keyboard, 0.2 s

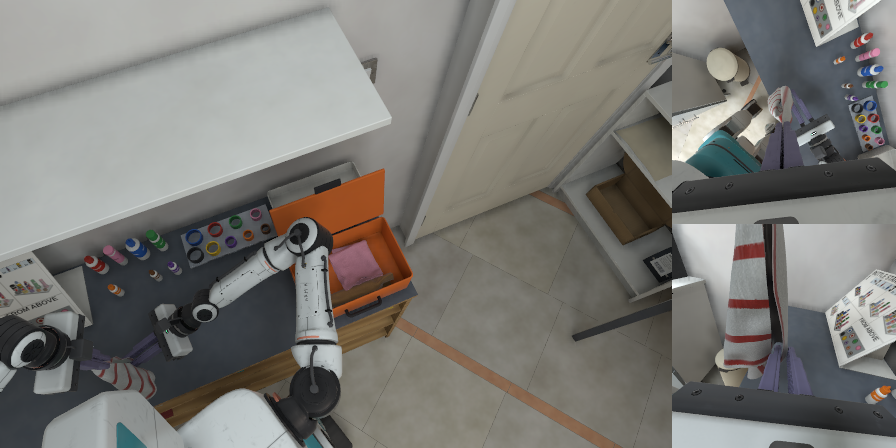R -515 1133 130, -79 42 -44, -49 0 87, 12. L -472 914 104, 0 100 0, -12 0 99, 2. Base. Camera 1281, 0 91 40, 100 1 0

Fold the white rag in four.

R> x4
